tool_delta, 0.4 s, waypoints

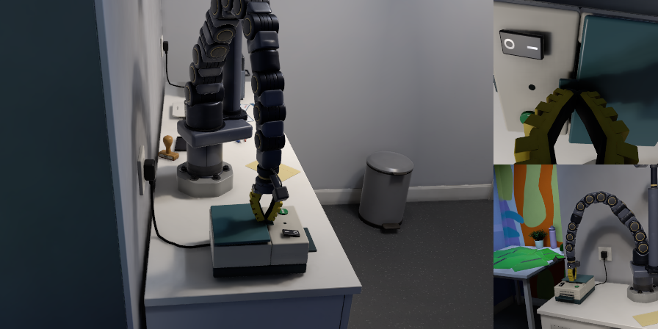R 59 549 881, 0 100 0, -99 0 -13, 0. Camera 661, 1 44 90, 100 -3 0

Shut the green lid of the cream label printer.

R499499515500500500501
